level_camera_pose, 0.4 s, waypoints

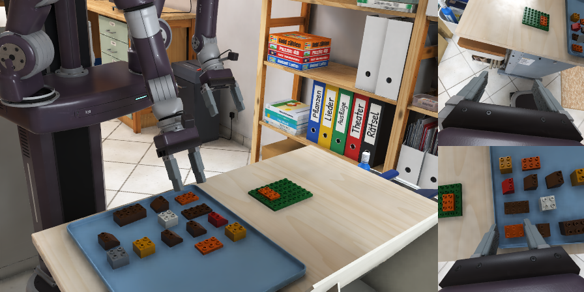R -51 484 878, 31 88 -37, -75 -1 -66, 54. L 41 429 1237, 35 78 -52, -79 -6 -61, 94. Base. Camera 537, 1 41 91, 100 -4 0
R487621469531588463425499434054 L510607559535578448421494439094 B500500500

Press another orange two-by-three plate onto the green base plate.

R487625469529588463422500438057
